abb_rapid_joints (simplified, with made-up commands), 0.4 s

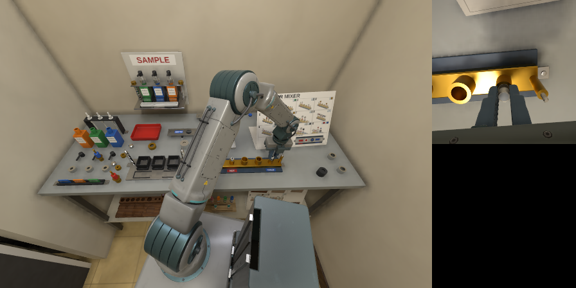R joints 104 46 -25 94 25 46 -64, -226 -473 78, 0 0 -100, -97 -24 0, 14. Torso joints 548. Base. Head -77 49. Camera -60 74 737, 14 -64 -75, -98 -22 0
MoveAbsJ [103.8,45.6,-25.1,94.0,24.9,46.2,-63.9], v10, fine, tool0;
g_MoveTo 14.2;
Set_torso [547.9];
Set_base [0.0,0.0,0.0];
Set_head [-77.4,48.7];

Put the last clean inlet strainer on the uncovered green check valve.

MoveAbsJ [104.1,46.4,-24.6,94.2,25.3,45.2,-64.3], v30, fine, tool0;
g_MoveTo 0.2;
Set_base [-0.1,0.0,0.0];
